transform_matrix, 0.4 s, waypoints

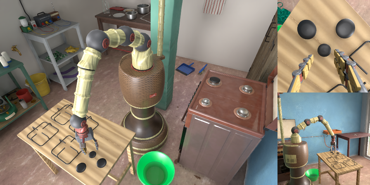R 390 -560 702, -1 0 -100, -22 -98 0, 60. Base. Camera 1055 -500 1658, -69 30 -66, 44 90 -4
matrix: 0.976 -0.217 -0.008 0.390 -0.217 -0.976 0.005 -0.560 -0.008 -0.003 -1.000 0.702; gripper: 0.060
base: 0.000 0.000 0.000

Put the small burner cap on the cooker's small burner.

matrix: 0.976 -0.217 -0.001 0.398 -0.217 -0.976 -0.005 -0.563 0.000 0.005 -1.000 0.660
